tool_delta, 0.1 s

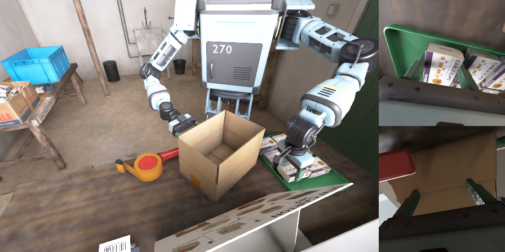R 18 495 591, 67 21 -72, 73 -1 68, 100. L 372 541 440, 20 98 6, -29 0 96, 65. Base. Camera 586, -1 59 81, 100 2 0

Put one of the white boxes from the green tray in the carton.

R500500499 L503499446507501522490 B500500500
